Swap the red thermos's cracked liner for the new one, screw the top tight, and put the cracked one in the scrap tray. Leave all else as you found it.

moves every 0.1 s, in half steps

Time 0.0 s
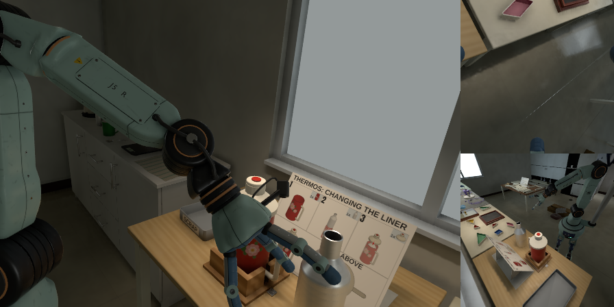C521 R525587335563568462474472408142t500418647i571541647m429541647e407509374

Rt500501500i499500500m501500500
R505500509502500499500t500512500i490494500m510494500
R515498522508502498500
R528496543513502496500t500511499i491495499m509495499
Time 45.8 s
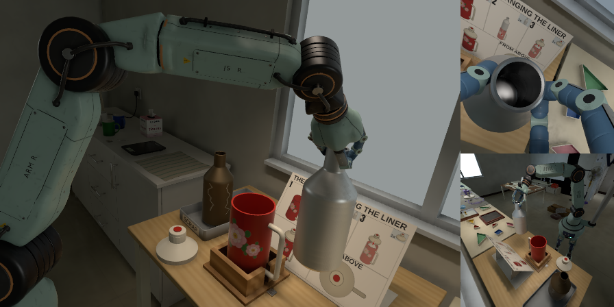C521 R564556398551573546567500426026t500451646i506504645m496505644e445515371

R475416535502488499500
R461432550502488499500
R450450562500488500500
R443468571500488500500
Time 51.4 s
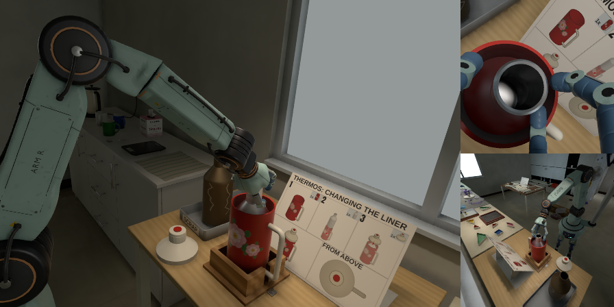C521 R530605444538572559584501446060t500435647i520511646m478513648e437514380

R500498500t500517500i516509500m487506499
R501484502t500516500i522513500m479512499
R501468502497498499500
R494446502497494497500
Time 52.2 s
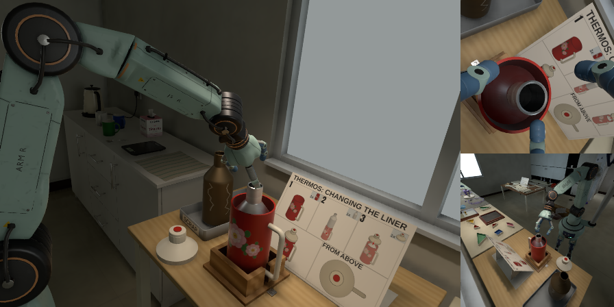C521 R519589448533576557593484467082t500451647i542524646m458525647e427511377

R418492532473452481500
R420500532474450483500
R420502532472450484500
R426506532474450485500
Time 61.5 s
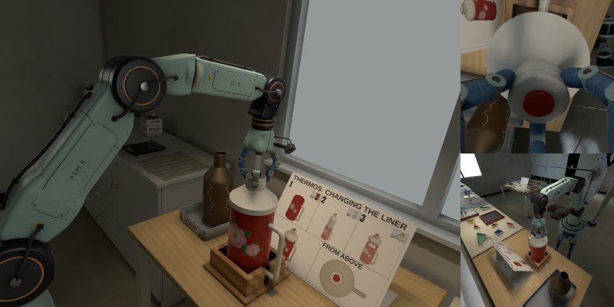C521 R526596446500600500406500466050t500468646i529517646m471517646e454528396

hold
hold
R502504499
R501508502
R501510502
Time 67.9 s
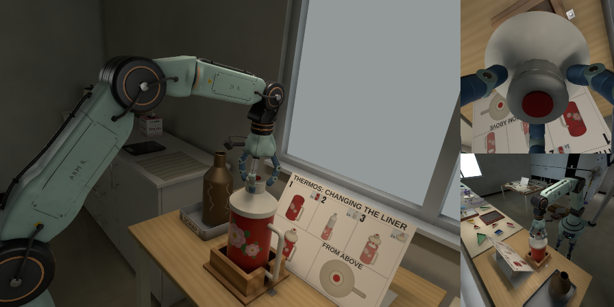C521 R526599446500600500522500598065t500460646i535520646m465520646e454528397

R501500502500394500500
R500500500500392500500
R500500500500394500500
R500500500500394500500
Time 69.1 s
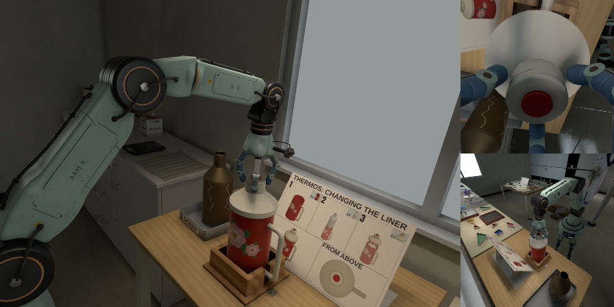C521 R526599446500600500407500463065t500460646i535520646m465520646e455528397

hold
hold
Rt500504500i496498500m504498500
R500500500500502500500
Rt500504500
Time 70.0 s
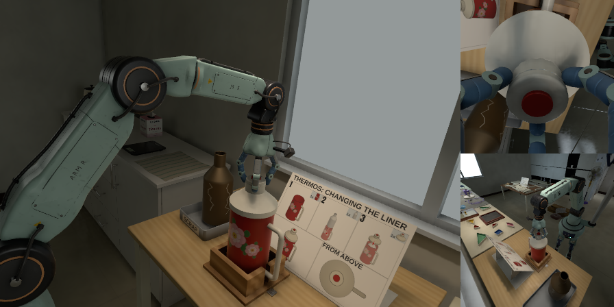C521 R526599446500600500407500464055t500464647i530518646m470518646e455528397

R500500500499506498500t500513496i485491495m515491495
R500500500499530498500t500525491i471483486m528484486
R500500500500558500500t500532486i463479477m537478478
R500500500500582500500i463480478
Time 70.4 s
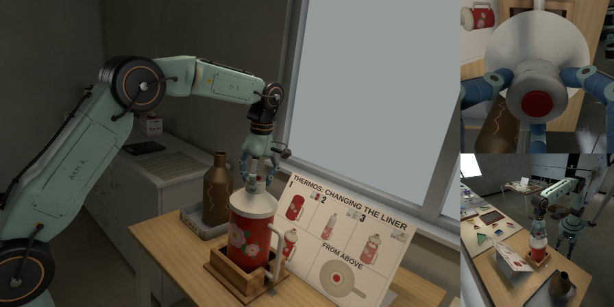C521 R526599446500600500401500485050t500467646i529516646m472517646e454528397

R500498500500600500500t500530487m535478479
R500498500500606500500
R500500500500606500500
R500498500500606500500
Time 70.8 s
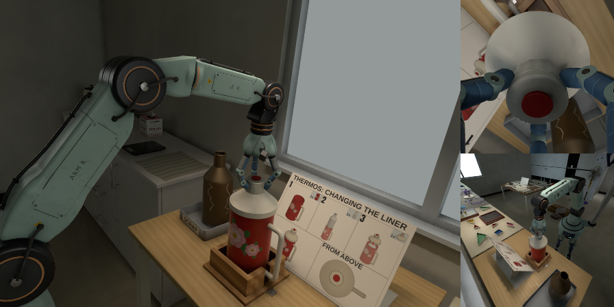C521 R526599446500600500414501551050t500467646i529516646m472518646e454528397

R500498500501608502500
R500500500501606502500
R500500500500606500500
R500500500500608500500
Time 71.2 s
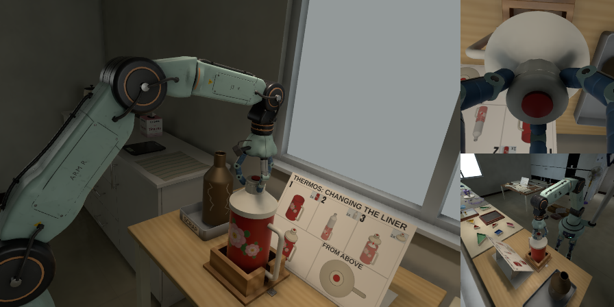C521 R526599446500600500488500599050t500467646i529516646m472518645e455528397

R500500500500606500500
R500500500500608500500i463481478m534477479
R500500500500606500500
R500500500500606500500
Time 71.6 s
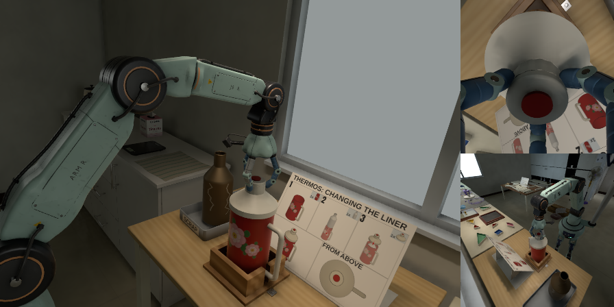C521 R526599446500600500563500578050t500467646i528516646m472517646e455528397

R500500500500608500500
R499500498500608500500
R499500498500606500500
R500500500500606500500
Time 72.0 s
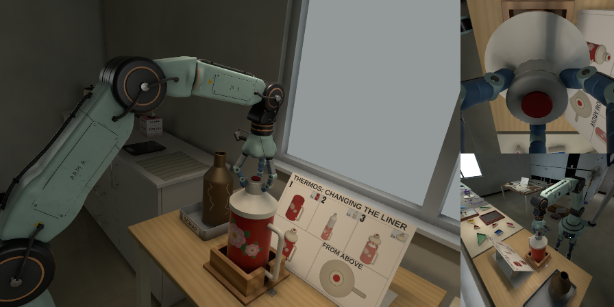C521 R526600446500600500599500517050t500467646i528516646m472517646e455528397

R500500500500606500500
R499500498500606500500
R499500498500608500500
R500500500500606500500
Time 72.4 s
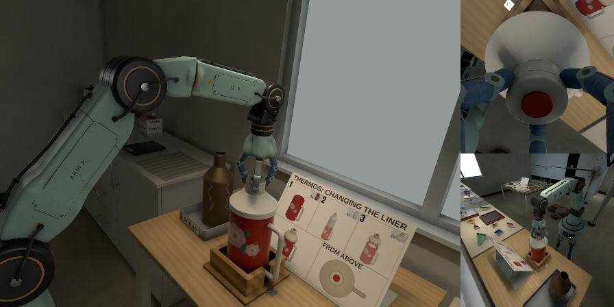C521 R526600446500600500573500432050t500467646i528516646m472517646e455528397

R500500500500606500500i463482479
R500500500500608500500
R500500500500606500500
R499500498500608500500
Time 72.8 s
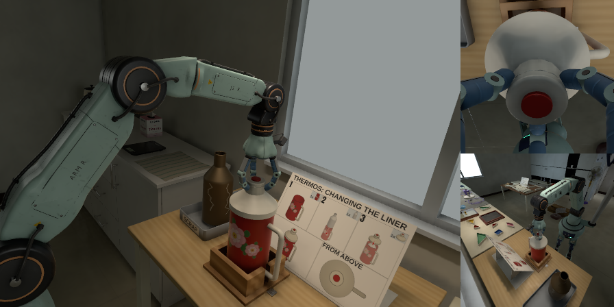C521 R526600446500600500501500400050t500467646i528517646m471517646e455528397

R498500501500604500500
R498500501498594501500
R500500500498576501500
R500500500500544500500
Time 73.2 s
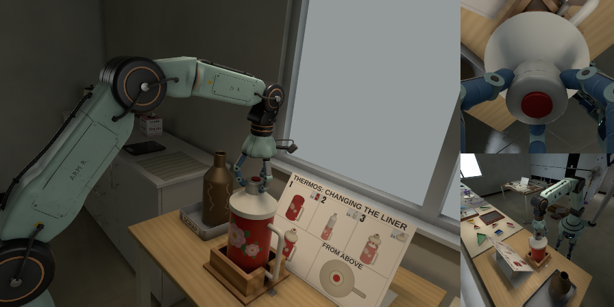C521 R526600446500600500437500422050t500467646i528517646m471517646e455528397

hold
R498500501500502500500
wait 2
Rt500523491i472485486m528483486
R500498500500498500500t500508498i490495497m510494497
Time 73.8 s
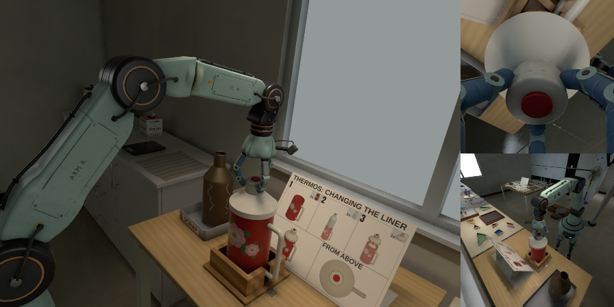C521 R526600446500600500432500427050t500467646i528517646m471517646e454528397

Rt500499500i501500500m499500500
R500500500500494500500t500497500i503501500m498501500
R500500500500472500500t500495500i504502500m496502500
R500500500500448500500t500495500i506503500m496503500
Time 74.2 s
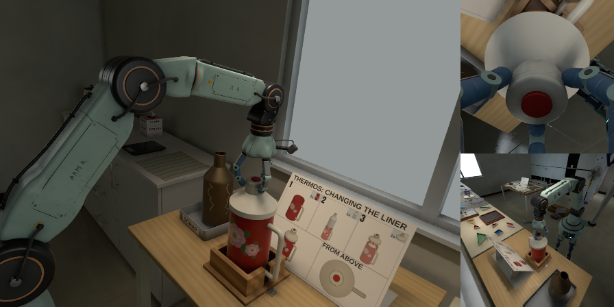C521 R526600446500600500440500420057t500463646i530519646m468518646e454528397

R500500500500428500500
R500500500500414500500i503501500
R500500500500408500500
R500500500500408500500
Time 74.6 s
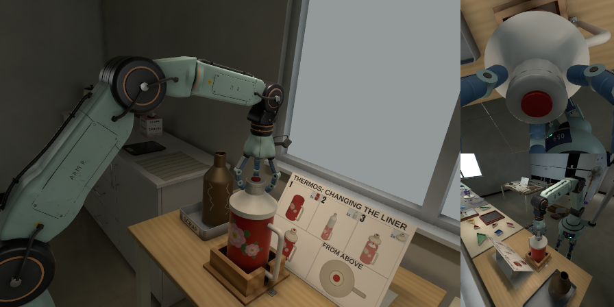C521 R526600446500600500497500400065t500460646i535520646m465520646e454528397

R500500500500408500500
R500500500500406500500m500500501
R500500500500406500500
R500500500500410500500
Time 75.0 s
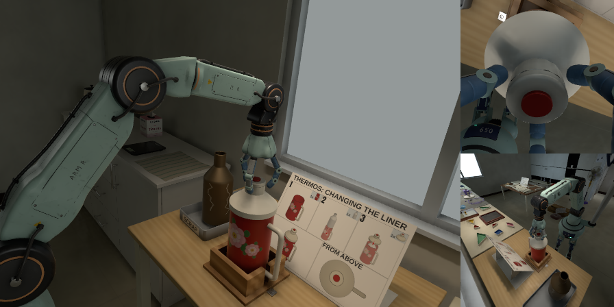C521 R526600446500600500562500422065t500460646i535520646m465521647e454528397

R500500500500420500500
R500500500500434500500
R500500500501462502500
R500500500501488502500
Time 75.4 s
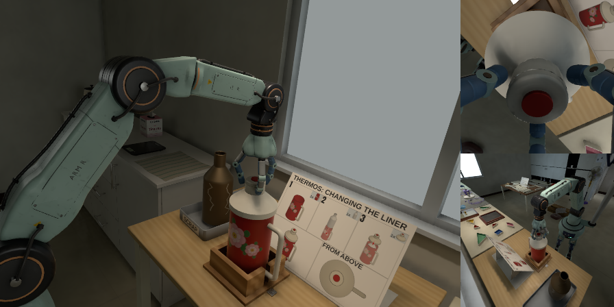C521 R526600446500600500591500459065t500460646i535520646m465520647e455528397

R500500500500498500500
hold
Rt500504501i496498501m505497500
hold
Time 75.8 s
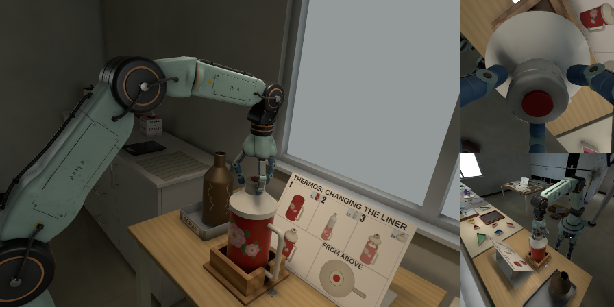C521 R525600446500600500592500460064t500460646i534520646m466520647e455528397

R502500499500502500500t500505500i496498500
Rt500506500i495497500m505497500
R500500500500502500500t500506500i495497500m505497500
Rt500501500i499499500m501499500
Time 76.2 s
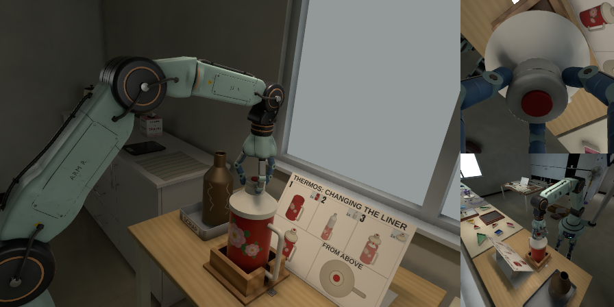C521 R526600446500600500591500459054t500465647i530518647m470518647e455528397

R500500500500502500500t500512496i486491495m515491494
Rt500523491i472483486m529483485
R500500500500506500500t500532484i462478476m538477475
R500498500500520500500t500531485i463479477m537478476
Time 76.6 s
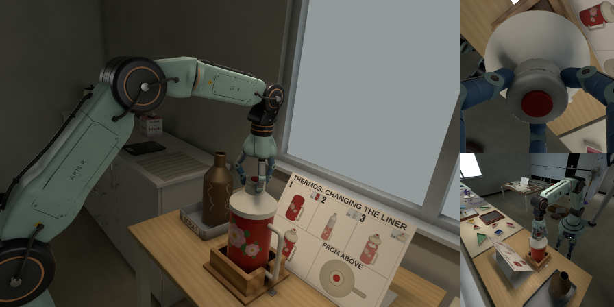C521 R526600446500600500590500457050t500467646i529516646m472517646e455528397

R500498500499538498500m536477477
R500498500499556498500t500530486
R499498498500566500500
R499498498500572500500
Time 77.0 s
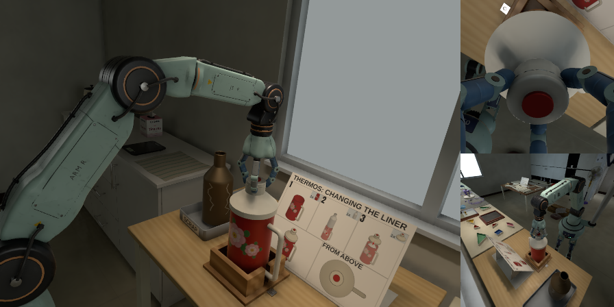C521 R526600446500600500567500426050t500467646i529517646m472518646e454528397

R500498500500570500500
R500498500500562500500
R499498498500554500500
R499498498500550500500
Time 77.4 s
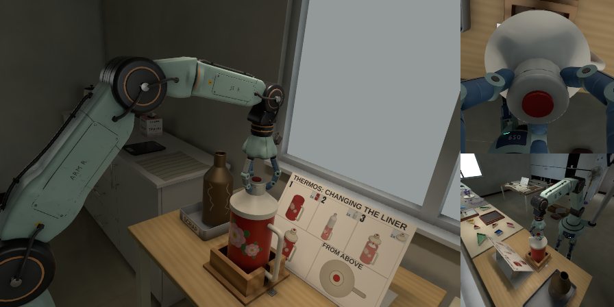C521 R526600446500600500526500403050t500467646i530515646m473518646e455528397

R497498499500548500500i461482477m534475477
R500498500500548500500
R500498500500546500500i460484478m532473478
R499498498500530500500
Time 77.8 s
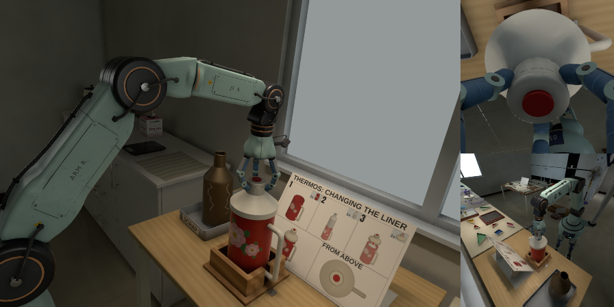C521 R526600447500600500492500400050t500467646i532512646m476521646e455528397

Ri457488477m529470478
hold
Ri455490477m528469478
Rt500523491i463489483m525477484
Rt500508498i487497497m508491497
Rt500499500i501500500m499500500
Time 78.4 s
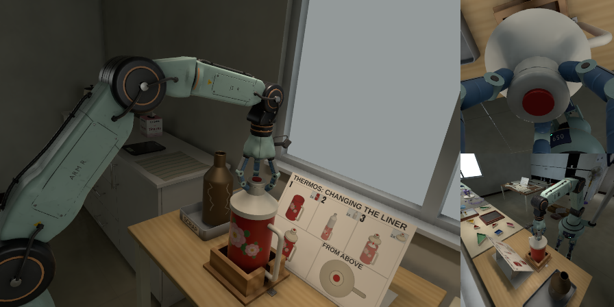C521 R526600446500600500488500401052t500466646i534511646m476521646e454528397

Rt500497500i502502500m497501500
Rt500496500i503503500m495502500
Rt500483500i512512500m481507500
Rt500479499i511512500m480506500
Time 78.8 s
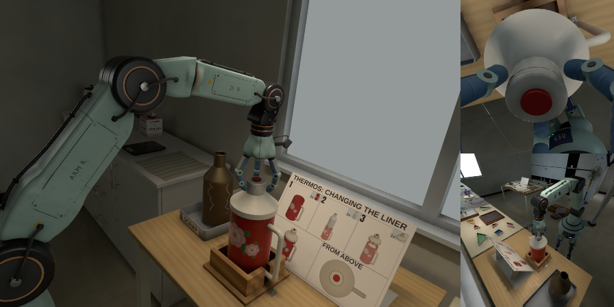C521 R526600446500600500487500401072t500455647i541518647m466525647e455528397

Rt500486500i508510500m484504500
Rt500497500i503506500m493500500
hold
R500498500i500502500
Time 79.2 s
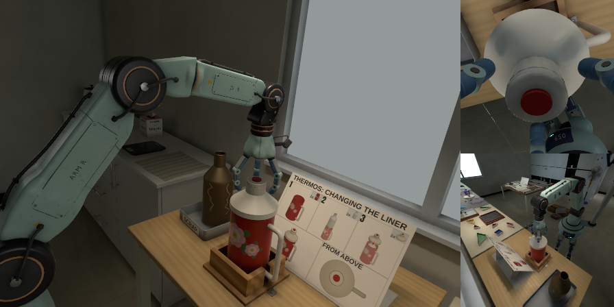C521 R526600446500600500487500401089t500447646i546526647m455527647e455528397

R500484500
R500464500
R497440499503498497500
R492424494507496496500
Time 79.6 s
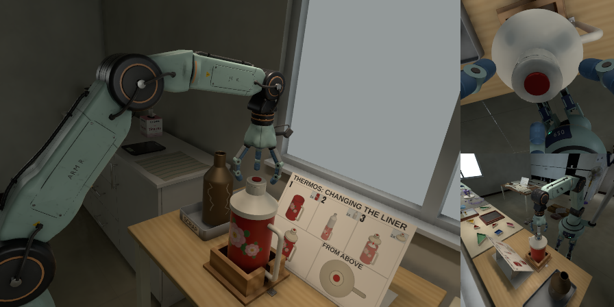C521 R525590446502600502488502401089t500448646i546526647m455526647e453527396

R481428485514490491500
R472444477520486485500
R467460475524484482500
R469472474524482482500
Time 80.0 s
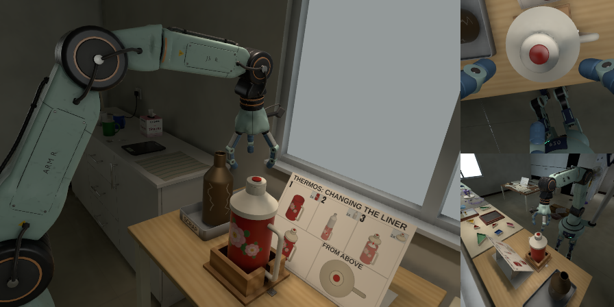C521 R520579442512598518500518402089t500448646i546526647m455526647e440517386

R469478474523482480500
R469482474523484480500
R467482475521486479500
R469482474521486479500
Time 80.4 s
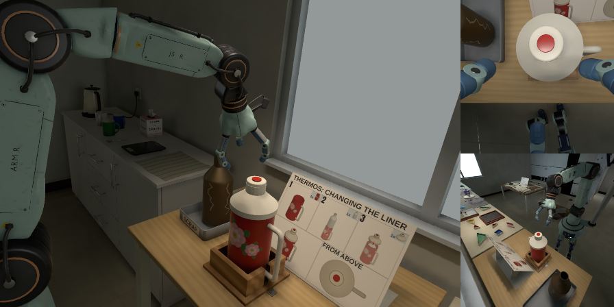C521 R513574437524590536516533407089t500448646i546526647m455526647e423510375

R469484474521484479500
R469484474520484477500
R472484477518488477500
R479488481514492483500
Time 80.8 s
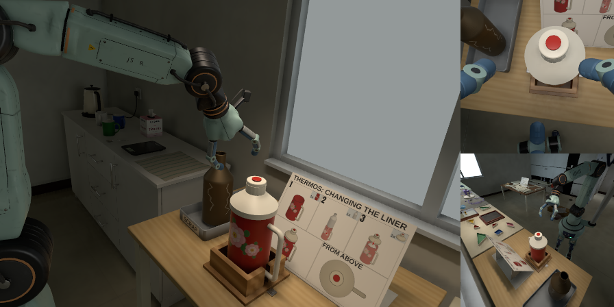C521 R507571433533580550530541414089t500448646i545526647m455526647e407508368

R491494490506496492500
R497500499501498497500
hold
hold
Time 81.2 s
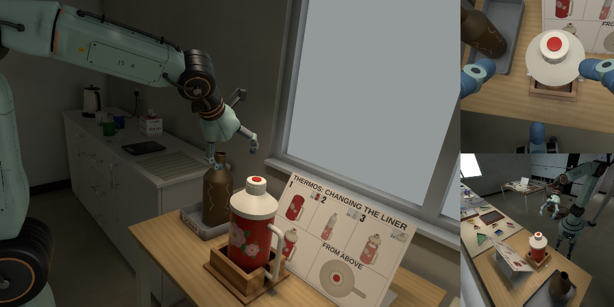C521 R506570432535577553534543416089t500448646i546526647m455526647e404508366

hold
hold
hold
hold
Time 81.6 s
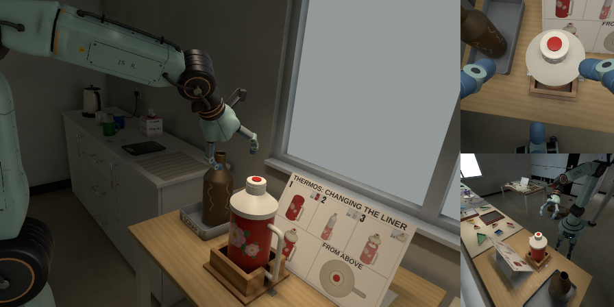C521 R506570432535577553534543416089t500448646i546526647m455526647e404508367

hold
hold
hold
hold
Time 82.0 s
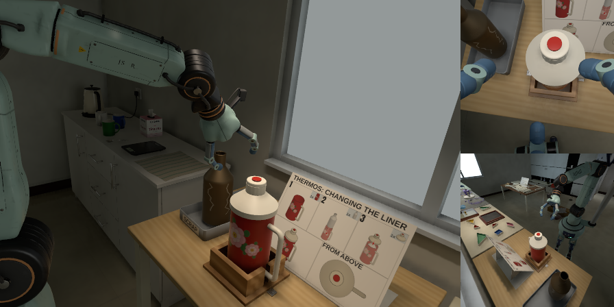C521 R506570432535577553534543416089t500448646i546526647m455526647e404508367

done
